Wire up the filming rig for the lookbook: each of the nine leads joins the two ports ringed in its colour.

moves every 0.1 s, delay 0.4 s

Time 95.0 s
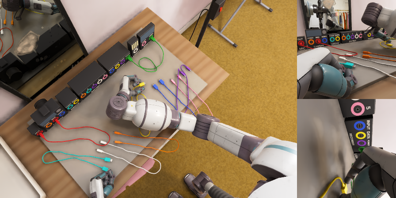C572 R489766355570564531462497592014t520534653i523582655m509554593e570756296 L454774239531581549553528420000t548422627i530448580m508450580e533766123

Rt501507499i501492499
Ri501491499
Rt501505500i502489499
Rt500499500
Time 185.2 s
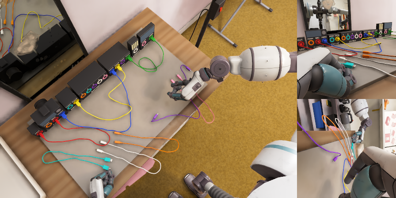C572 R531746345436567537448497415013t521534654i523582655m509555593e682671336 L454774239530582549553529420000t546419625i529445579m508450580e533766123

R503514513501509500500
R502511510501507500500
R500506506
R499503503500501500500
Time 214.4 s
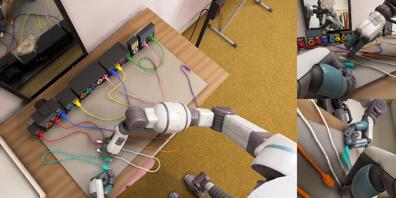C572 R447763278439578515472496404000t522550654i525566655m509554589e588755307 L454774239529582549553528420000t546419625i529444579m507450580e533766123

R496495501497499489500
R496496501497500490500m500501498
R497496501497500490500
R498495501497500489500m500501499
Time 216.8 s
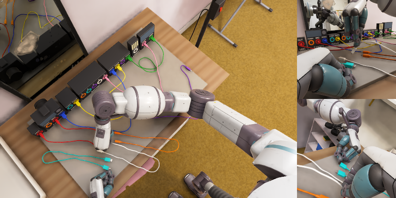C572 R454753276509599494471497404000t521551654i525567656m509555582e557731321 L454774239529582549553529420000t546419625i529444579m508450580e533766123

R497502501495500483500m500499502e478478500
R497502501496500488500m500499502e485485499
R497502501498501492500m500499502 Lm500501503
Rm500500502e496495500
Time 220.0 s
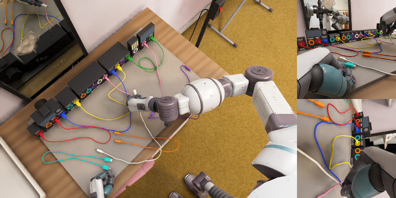C572 R488754336490570570401498488000t521551654i525567656m509554586e625724340 L454774239529582549553528420000t546419625i529444579m507450580e533766123

R501517505501502499500m500500499
R500515503m500500498
R499509502m500500497 Li500501501
hold
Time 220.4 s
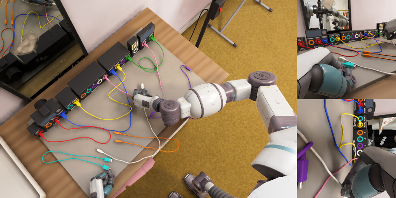C572 R493762344497565576400497499000t521551654i525567656m509554586e629727337 L454774239529582549553528420000t546419625i529444579m508450580e533766123

hold
Rt501506498i502492498 Lm500501503
Rt500497499i500501499m500500504
Rt500487500i499511500m500500508
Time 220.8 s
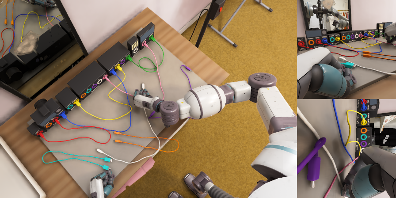C572 R494765345498564576400497500000t521551654i525567656m509554583e630728336 L454774239529582549553528420000t546419625i529444579m508450580e533766123

Rt500484500i498514499m500500509
Rt500484500i498516499
Rt500492500i498515500
Ri499512500
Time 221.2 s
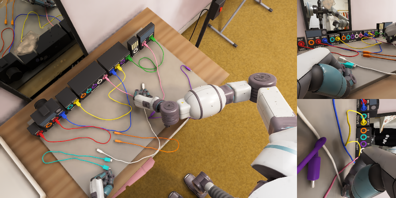C572 R494765345498564576400497500000t521548653i524568655m509554587e630728336 L454774239529582549553528420000t546419625i529445579m508450580e533766123

Rt501498500i499507500
R499499501t502501500
R499494501t502507499i500494500m500500498
R498487501t502512497i502487498m500499496 Lm500501502
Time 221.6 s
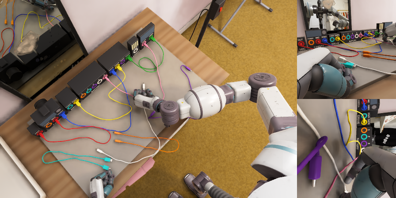C572 R494766345498564576400497500014t520535653i523585654m509554593e630728336 L454774239529582549553528420000t546419625i529445579m508450580e533766123

R497482502t501513497i502486498
R497483505500499500500t499494501i499503501m500500502
R497488511500497500500i499505502
R497493514500497500500i499505502
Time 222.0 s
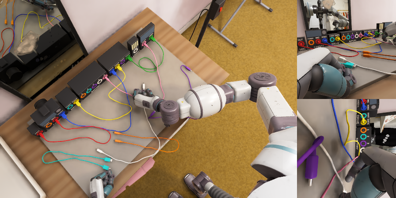C572 R494763345499565576400497500007t522540652i523582654m509554591e630727337 L454774239529582549553528420000t546419625i529445579m508450580e533766123

R497497514499497500500t500496501
R498500509499498499500
R498501504500499499500
Lm500500502
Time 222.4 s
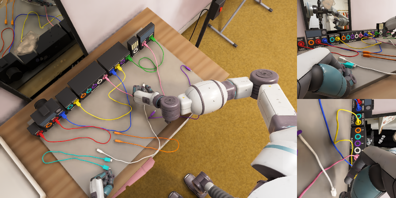C572 R493757349496564576400497497012t521536653i523582655m509554592e630723340 L454774239530582549553528420000t546420625i529445579m508451580e533766123

R498501500
hold
hold
R500508500500501500500t500502500i500498500
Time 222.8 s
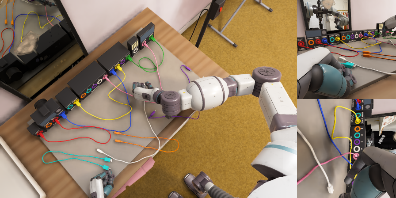C572 R493756351495565576400498495013t521535653i523582655m509554593e631722341 L454774239530582549553528420000t546420625i529445579m508450580e533766123

R501514499e502504497
R501518499500501500500e502505497
R500517500e502505496
R499516500e501505496 Lt497500501
R499513500e501504497
R499509499500500500500
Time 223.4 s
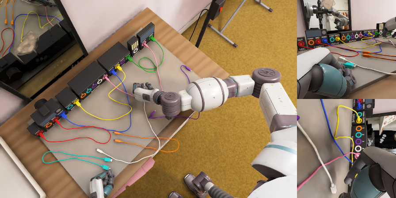C572 R493760351496565576400498496010t521536653i523580655m509554593e632723340 L454774239529582549553529420000t546419625i529445579m508450580e533766123

R499504500
hold
Rt501499500 Li499500500
Rt501502500i500498500 Lm499500503
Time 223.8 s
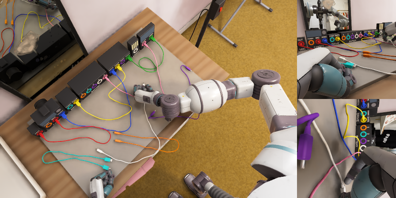C572 R494766351496565576400497497010t521537653i523580655m509554593e632725338 L454774239529582549553529420000t546419625i529445579m508450580e533766123

Rt501505500i501495500
R499502500
Rt501506500i501493500
Rt501505500i501492500 Lt497501501
Rt500505500i501492499
R499503501t500505500i501489499
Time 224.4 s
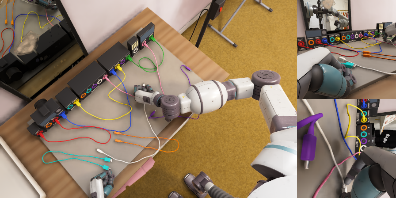C572 R494765351496564576400497497007t521539654i523579655m509554593e632725338 L454774239529582549553528420000t546419625i528444579m507450580e533766123

Rt500505500i502489499 Lm500501502
Rt500501500i501492499
Rt501509496i502487495m500500499
R499502501t502519493i504480492m500500496 Li501500500
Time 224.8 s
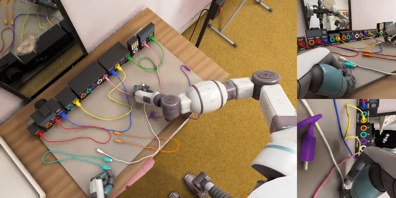C572 R493765351495564576400497497000t521544654i523576656m509554593e632725338 L454774239529582549553528420000t546419625i528444579m507450580e533766123

R500497501t503526490i505475489
R500490502m500500496
R500484503498499499500t502521492i502477491m500500496
R499481505495498499500t503514495i497485494m500500496
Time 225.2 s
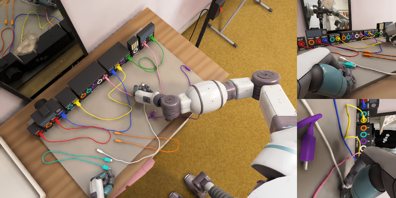C572 R493765351495564576400497497000t521545653i524572657m509554592e632725338 L454774239529582549553528420000t546419625i528444579m507450580e533766123

R500478510490496498500t505512497i497486495m500500496
R501476514485493498500t506513496i500487495m500500496
R501474518481491497500t505516495i502484494m500500496
R502473520479490497500t504519494i503482494m500500496
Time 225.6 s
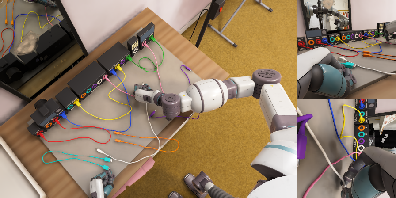C572 R494760351495566575400497496000t519547653i527571656m509554587e633721341 L454774239529582549553528420000t546419625i529444579m508450580e533766123

R502477522480488497500t504521493i504480493m500501497
R502484526482486496500t504523492i504478492 Lt497500501m500501503
R502490530485485496500t504524491i504474490m500501499e502482507
R503494533491481499500m500501499e502492502
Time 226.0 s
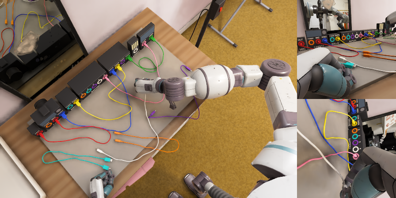C572 R495750357491581558401499486000t522546653i524571655m509554582e638706348 L454774239529582549553528420000t546419625i529444579m508450580e533766123

R506500535499478502500
R507503533509479507500
R507508527516482511500
R507511522520486514500t504522492i504477491
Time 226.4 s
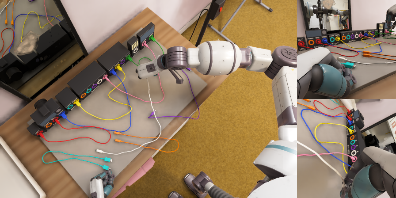C572 R496744366485592535406498465000t522547653i524572656m509555579e640697351 L454774239529582549553528420000t546419626i529444579m508450580e533766123

R505512519521488516500i504476490 Li500501500
R499515518516491513500t504524491i504475490 Lm500500502
R492517520511495509500
R485519519506497505500t504518494i504480493 Lt497501501
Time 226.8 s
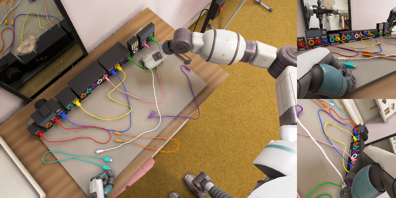C572 R499745380463583541421496439000t522547653i524571656m509556579e647696349 L454774239529582549553528420000t546419626i529444579m508450580e533766123

R482518517t504514495i503484494
R485516512t503513496i502486496
R490514508 Li500501501
R495509504t502513496i501487496
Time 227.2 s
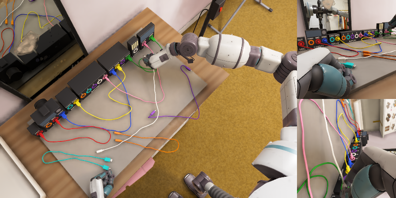C572 R497751388445566552429496430000t522546653i524571656m509556579e648703346 L454774239530582549553528420000t546419626i529444579m508450580e533766123

Rt502512496
hold
Ri502487496
hold
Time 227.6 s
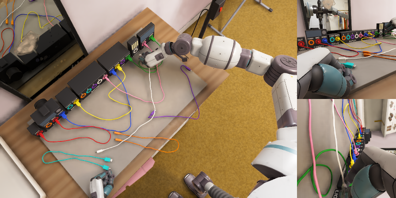C572 R492757393444565552430496429000t522546653i524572656m509556579e642707346 L454774239529582549553529420000t546419625i529444579m508450580e533766123

hold
hold
hold
hold
